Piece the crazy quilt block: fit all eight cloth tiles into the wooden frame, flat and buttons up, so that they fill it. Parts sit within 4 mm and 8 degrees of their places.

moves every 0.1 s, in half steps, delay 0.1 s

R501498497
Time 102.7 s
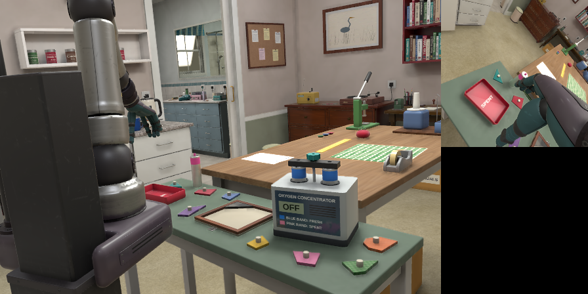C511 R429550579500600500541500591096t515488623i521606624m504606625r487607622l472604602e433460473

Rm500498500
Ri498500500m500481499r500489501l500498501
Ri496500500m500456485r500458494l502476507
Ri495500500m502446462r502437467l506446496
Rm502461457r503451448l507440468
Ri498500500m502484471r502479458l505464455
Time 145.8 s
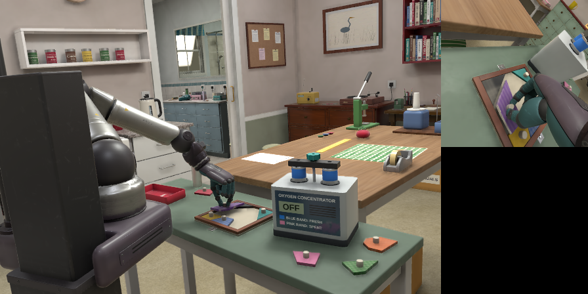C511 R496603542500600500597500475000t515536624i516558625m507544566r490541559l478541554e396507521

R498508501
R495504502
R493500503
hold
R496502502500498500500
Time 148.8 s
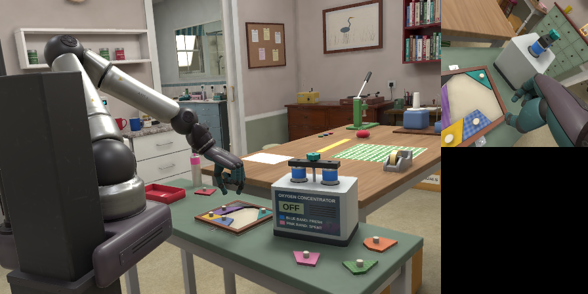C511 R503583508500600501598500481012t515528624i515567625m506543573r490541566l479539559e404480501

R539454400500480500500
R544478420500478500500
R550506439498478501500
R552520449497480499500
R547520458499484498500
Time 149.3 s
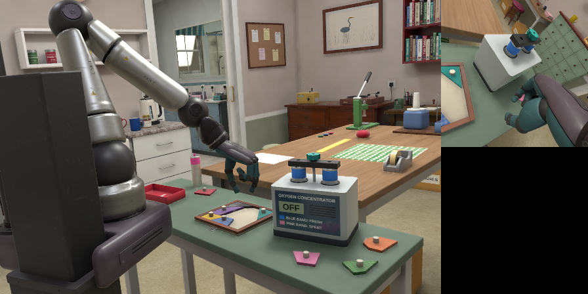C511 R511576489499600501600501493012t515528624i515567625m506543574r490541566l479539559e420464482

R536516467499488498500
R526514474502490499500
R521514478500492500500
R521512478502494499500
R521514478500494500500
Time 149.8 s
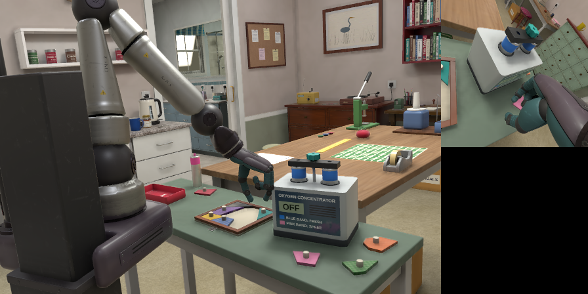C511 R519580481499600500600501505012t515528624i515567625m506543574r490541566l479539559e436460472

R521512478500494500500
R521514478500494500500
R521512478502494499500
R521514478500492500500
R522514475500492500500
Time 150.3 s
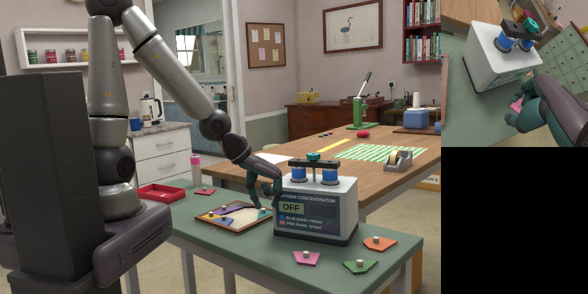C511 R524583477499600500600501509012t515528624i515567625m506543574r490541566l479539559e445460466

R524516474500492500500
R526518474502492499500
R526518474502492499500
R524518474502492499500e545508467
R524518474502492499500
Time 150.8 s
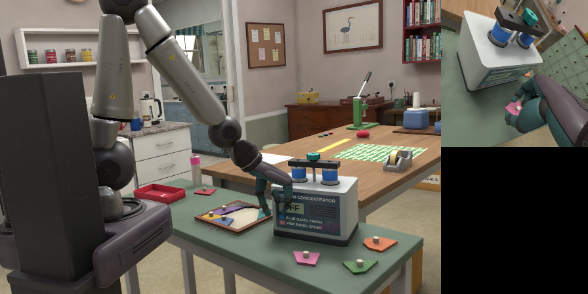C511 R529586472499600500599501515012t515528624i515567625m506543574r490541566l479539559e455460458

R530522469500490500500
R546538451500486500500
R558550438500482500500e587538418
R557554440502482499500e584542417
R543544453502486499500
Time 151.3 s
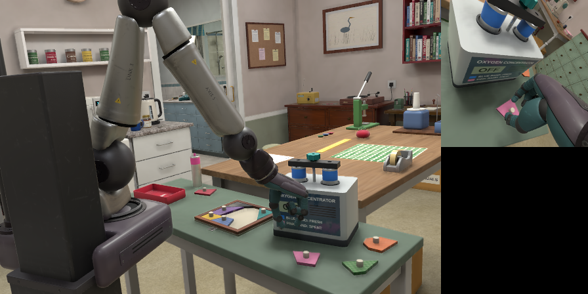C511 R535591465499600500597501522012t515528624i515567625m506543574r490541566l479539559e468464448

R523528473
R510512487
hold
hold
hold
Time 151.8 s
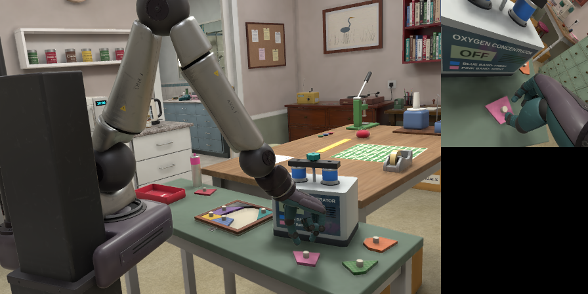C511 R542599458500600500595500530012t515528624i515567625m506543574r490541566l479539559e476469439

hold
hold
R498500501
R496500502
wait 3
R500516500
R503532501
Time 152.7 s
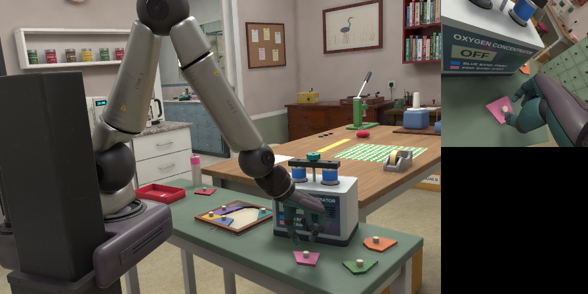C511 R542599458500600500596500530012t515528624i515567625m506543574r490541566l479539559e476469439

R503540501
R502536499
R499528498
R497518499
R498510501
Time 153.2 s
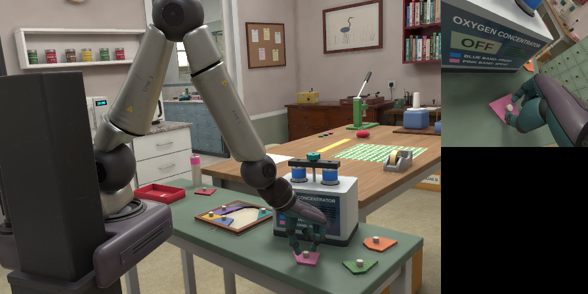C511 R543605458500600500595500530012t515528624i515567625m506543574r490541566l479539559e483473443

hold
hold
hold
Rt500504500i501496500
R497502499
Rt500504500i500496500
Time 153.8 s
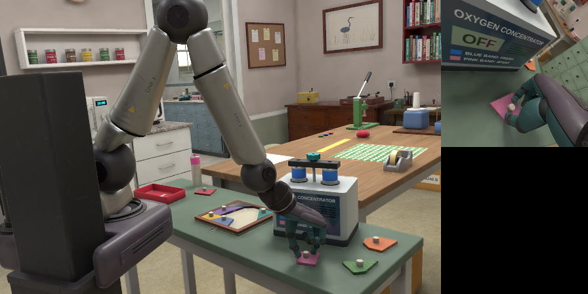C511 R543607458500600500595500530011t515529624i515566625m506543574r490541566l479539559e485474443

Rt500503500i500496500
Rt500503500i500496500
R500498500t499503500i500495500
R500494500t499504500i500495500
R500488500t500503499i500497499
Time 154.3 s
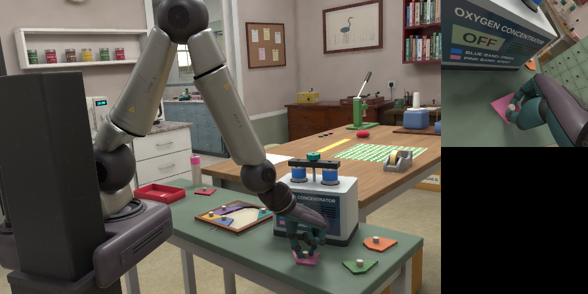C511 R542607458500600500595500530003t515533624i516560626m506544574r490541566l479539559e485474443

R498470501t501505498i501495498m500500497r500500497l500500498
R495448504l501500497
R486420513500502500500t501507498i501493498m500500497r500500497
R472402525500508500500t501507499m500500497r500500497l501501498
R450400546500514500500m500500497l500500498
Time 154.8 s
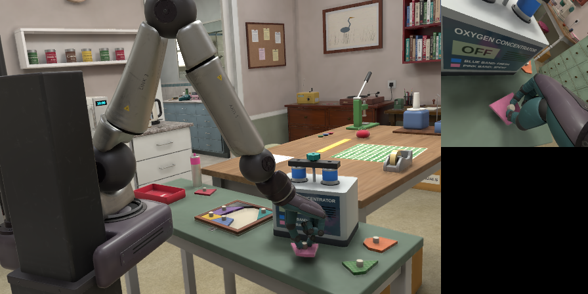C511 R542600459499600501596500529002t515534624i516559625m506544571r490540563l479539557e477470441

R433412562500520500500
R436432563500520500500m500500497r500501498l500501498
R447448554500516500500
R458460544500512500500
R463462540500510500500
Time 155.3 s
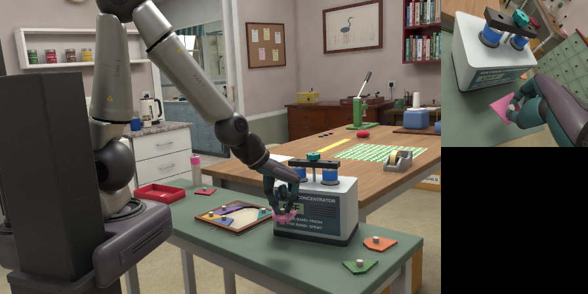C511 R531582469500600500598500518002t515534625i516559625m507544567r490541559l479541554e453460452

R459448546500512500500
R453426558500512500500
R446418576500514500500
R442424591500514500500
R441452604498516501500
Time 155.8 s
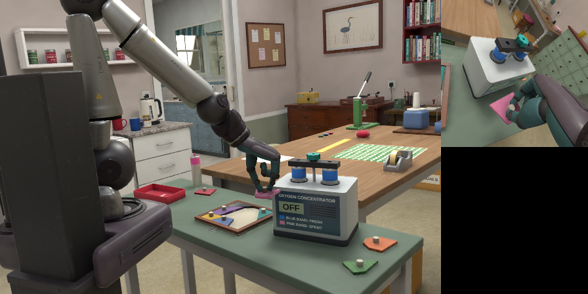C511 R523572478500600500599500510002t515534625i516559626m507544566r490541559l479541554e434458453

R441482615500516500500
R445522614501516502500
R451556607501514502500
R462588587501512502500
R472610567502510499500e618514590
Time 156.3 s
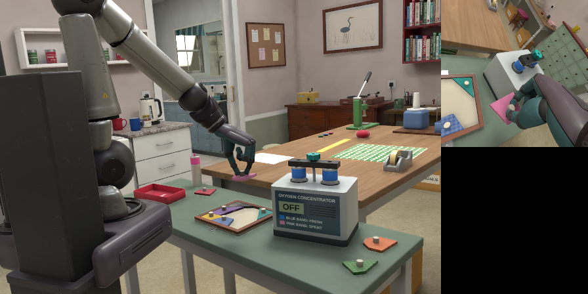C511 R510568503500600500600500498002t515534625i516559626m507544566r490541559l479541554e435458453

R480622544
R488624527502504499500
R491610515
R496590506
R498558501
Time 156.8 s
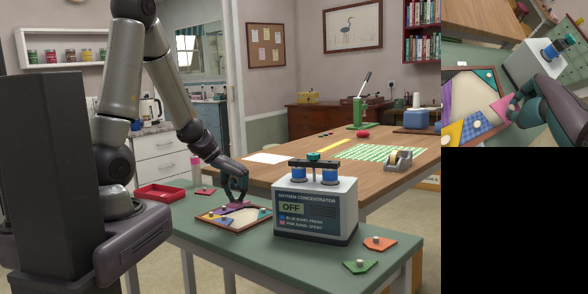C511 R506592513500600500600500494002t515534625i516559626m507544566r490541559l479541554e458463473

R497530499
hold
hold
hold
hold
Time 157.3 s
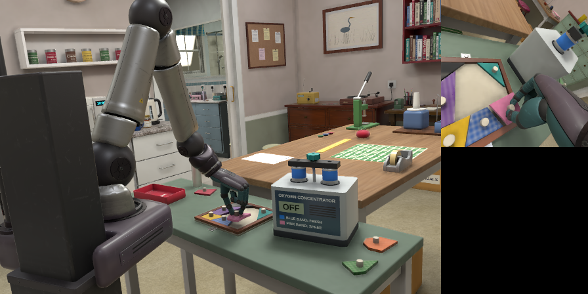C511 R505599513500600500600500494002t515534625i516559626m507544566r490541559l479541554e464467480

hold
R501498497
R503498497t502507498i501494498
hold
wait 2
R499512498
